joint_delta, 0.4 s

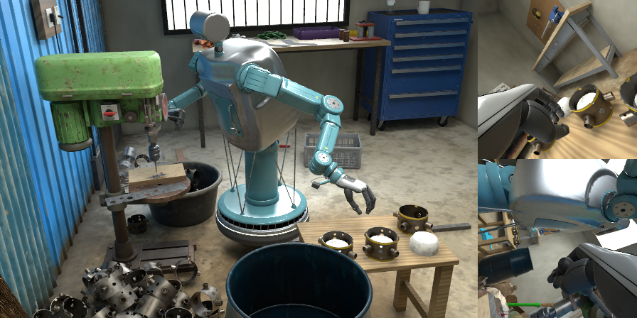R joints -30 41 25 118 -39 77 39, 313 -247 208, 48 72 -51, -30 67 68, 0, tips 14 53 119, 21 46 124, 5 47 125. L joints -41 26 48 102 -4 -71 106, 61 723 111, -17 34 -92, 42 -82 -38, 16, tips 15 -32 124, 21 -62 125, 5 -63 126. Torso joints 45. Base. Camera 1140 1700 897, -47 -79 -38, -85 52 -4

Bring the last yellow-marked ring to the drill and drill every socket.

R495503506497507510501500t499502499i498487494m501494497 L408433551419528668509501t500500500i500499500m500500500 T501 B500500500
